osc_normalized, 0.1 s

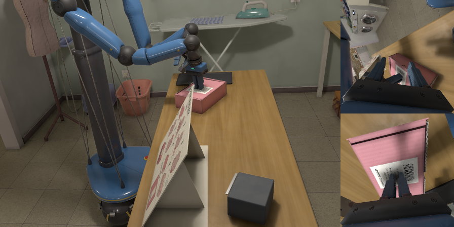R 604 70 86, 4 12 -99, -100 1 -4, 12. L 457 124 145, 16 -75 -64, 18 66 -73, 60. Base. Camera 1444 -1147 749, -57 67 -48, 79 61 -10

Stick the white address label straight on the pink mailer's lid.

[-0.019, 0.000, 0.034, 0.000, 0.000, 0.000, 0.74, 0.000, 0.000, 0.000, 0.000, 0.000, 0.000, -0.28, 0.000, 0.000, 0.000]
